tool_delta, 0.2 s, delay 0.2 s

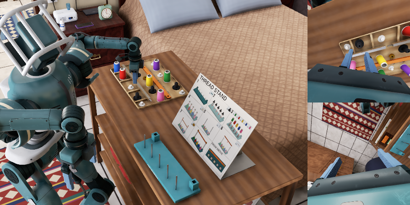R -222 850 782, 0 100 0, 43 0 90, 110. L -101 1085 1657, -1 100 1, 7 0 100, 35. Base. Camera 1220, 0 60 80, 100 0 0

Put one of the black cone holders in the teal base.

R500500500 L494504550500499500500 B500500500
